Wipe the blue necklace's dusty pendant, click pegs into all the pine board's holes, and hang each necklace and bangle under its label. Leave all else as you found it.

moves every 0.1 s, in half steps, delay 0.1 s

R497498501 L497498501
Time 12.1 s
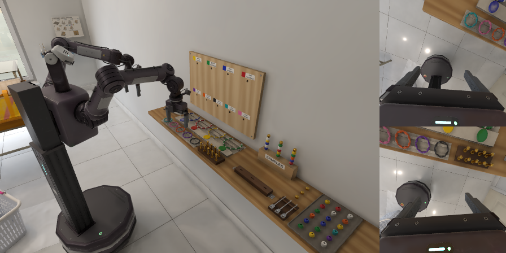C531 R476649502500600500579500438110e415570456 L400638584500600500579500438110e315558569

R497496501 L497496501
R497490498e503492502 L497492498e504494500
R497482498e503484502 L497482498e504484500
R496474500e503476502 L496474500e504476500
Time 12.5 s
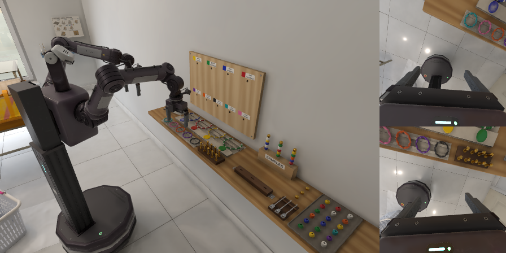C531 R476647502500600500579500438110e415570456 L400637584499600500579500438110e315558569

R496468500e505470503 L497468501e506470501
R497460501e504462505 L497462501e506464501
R497454501e503458507 L498454499e504460500
R498448499e500456507 L496448500e504460498
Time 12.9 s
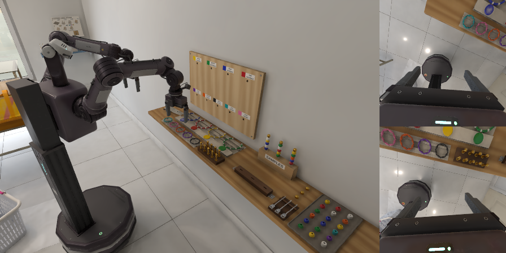C531 R476640502500600500579500438110e415563456 L400629584500600500579500438110e315551569

R497450498e501458506 L496450500e504460498
R496454500e502458504 L496456500e504462500
R497456501e504460505 L497458498e506462501
R498458499e504460505 L498460499e504462500
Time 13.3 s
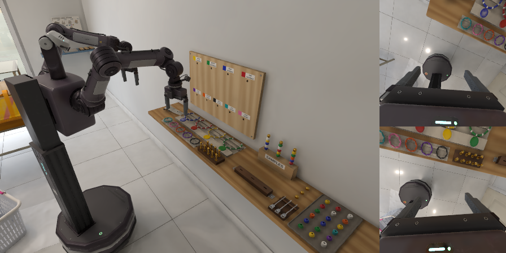C531 R476629502500600500579500438110e415553457 L400619584500600500579500438110e314541569

R497458498e502460504 L497458501e506462499
R496460500e503462502 L496460500e504462500
R496458500e505460503 L496460500e504462500
R497456501e504458505 L496458500e504462500
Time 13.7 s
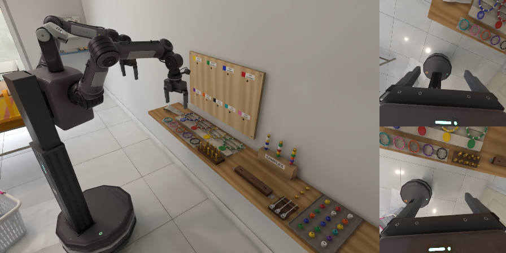C531 R476620502500600500579500438110e415544457 L400610584500600500579500438110e314532568

R497458501e504460505 L497458501e506462501
R496460500e505462503 L497460501e506462501
R497458498e502460504 L497458498e504462500
R497458498e502460504 L497458498e504462500
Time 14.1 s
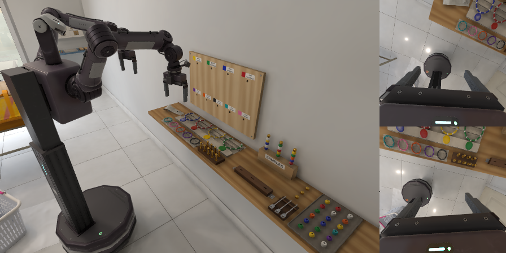C531 R476611502500600500579500438110e415535457 L400601584500600500579500438110e314523569

R496456500e504460505 L496458500e504462500
R497458501e504460505 L496460500e506462501
R497458501e504460505 L497458501e506462501
R496460500e505462503 L497460501e507462500
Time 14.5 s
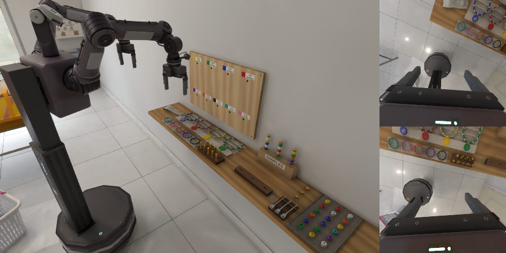C531 R476602502500600500579500438110e414526457 L400591584500600500579500438110e314514569

R496458500e505462503 L496460500e506462499
R497456498e504460505 L497458498e504462500
R497456498e504460505 L496458500e506462501
R496458500e504460505 L496460500e506462501
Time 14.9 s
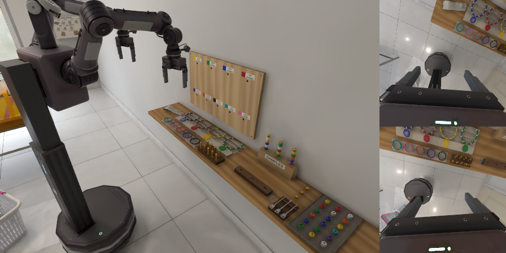C531 R476593502500600500579500438110e414517457 L400582584500600500579500438110e314505568

R497458501e504460505 L496458500e506462501
R497458501e504460505 L496458500e507462500
R496460500e505460503 L497460501e507462500
R496458500e504460505 L496458500e507462500
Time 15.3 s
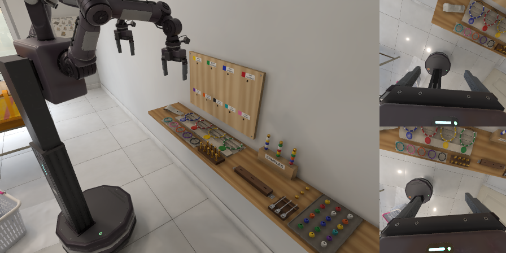C531 R476584502500600500579500438110e415507457 L400573584500600500579500438110e314496569

R497458498e504460505 L497458498e506462501
R497460498e505460503 L497460498e506462501
R496464500e506462501 L496466500e508462503
R496472500e508468503 L496474500e508468503
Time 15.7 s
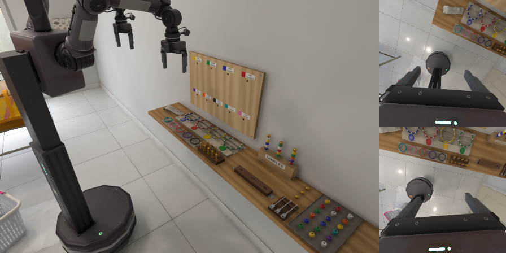C531 R476575502500600500579500438110e415498457 L400565584500600500579500438110e314487569

R496480500e506480501 L496482500e508480503
R497488501e505492503 L497488501e506492501
R497494501e504498505
hold
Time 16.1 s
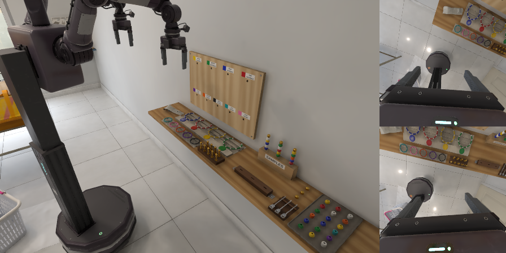C531 R476572502500600500579500438110e415493456 L400561584500600500579500438110e315481569

hold
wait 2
L497500498
L498506496498498499500
L500512493495494497500
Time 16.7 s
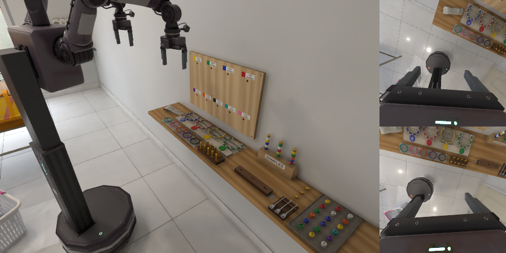C531 R476572502500600500579500438110e415493456 L400561584500600500579500438110e315481569

L504516490492492497500
L506522487492492497500
L508526484490490496500
L506530478488486497500
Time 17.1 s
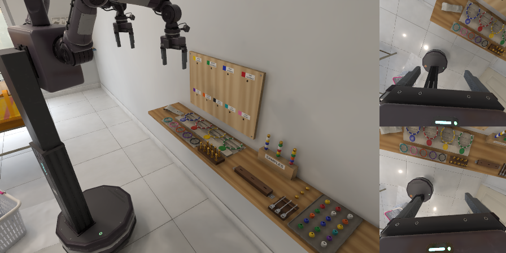C531 R476572502500600500579500438110e415493456 L401565582501600495582496443110e316483573

L508534476483484497500e512518533
L511538471482480496500
L511538467480478497500
L511540462476476497500
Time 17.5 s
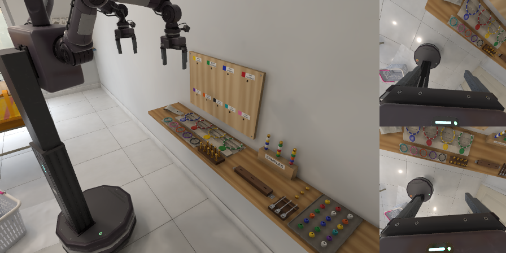C531 R476572502500600500579500438110e415493456 L404573576505599484588488454110e317486581

L514540459474472496500e511534554
L514538455472468499500e511538551
L513534449469466500500e510546556
L514532447464464501500e508552559
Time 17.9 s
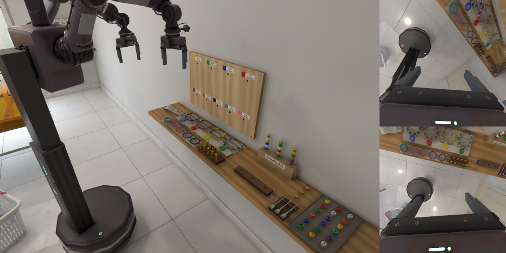C531 R476572502500600500579500438110e415493456 L408582567512594467595480478110e319494593

L516526447460460504500
L515522446458456507500
L514516450457452509500
L518508452452450513500e497574554
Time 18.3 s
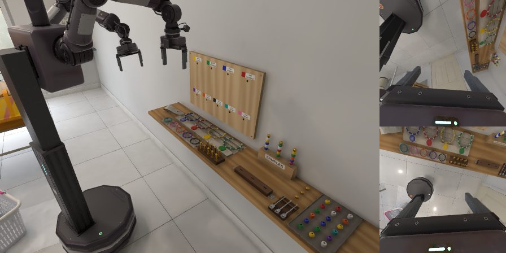C531 R476572502500600500579500438110e415493456 L412589555522581446598483514110e320506606

L517502457448448515500e496580549
L518498464443446519500e489586548
L520494472440446524500e483592546
L519492484438444528500e480596540
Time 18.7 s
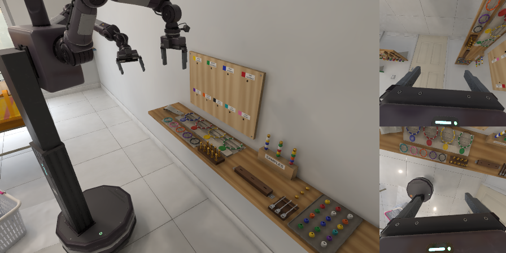C531 R476572502500600500579500438110e415494456 L417590546539560430584508553110e318523618

L519490495434442530500e472600534
L518492509431442532500e467598527
L515494521428444533500e462598519
L514498534424444535500
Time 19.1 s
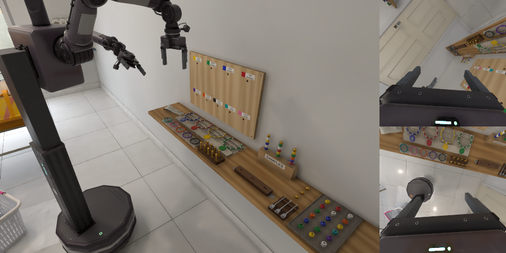C531 R476572502500600500579500438110e415493456 L422589545559535428548556567110e312545626

L509506546423444537500
L507512554423446537500
L505514557422448534500e452588489
L503512556427450527500e456590480
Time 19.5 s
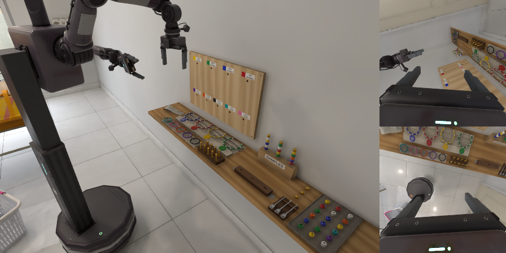C531 R476572502500600500579500438110e415494456 L425590555581517443503595532110e301565627

L506508555432452522500e465584473
L511502551438456516500e476580466
L516492550446458511500e486580458
L517486553451460510500e494578452
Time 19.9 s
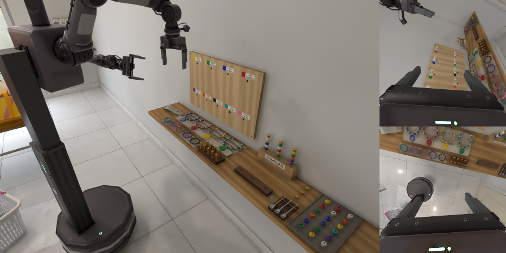C531 R476572502500600500579500438110e415493456 L427592567595509469483596476110e293584622

L515484559455460508500e498576447
L510488567459460505500e502574440
L501500578458460507500e501570434
L490514588459458510500e496564430
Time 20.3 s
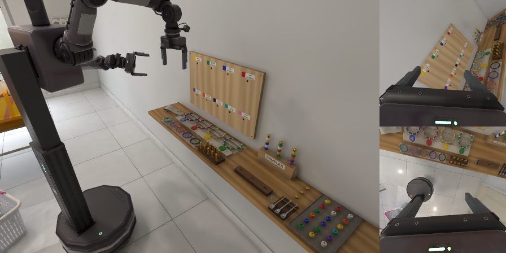C531 R477572502500600500579500438110e415493456 L431590581599510497490579440110e291601610

L477530594458458511500e494558426
L464548596458458514500e492552425
L453564595459458517500e491546424
L441576591459458517500e489540423
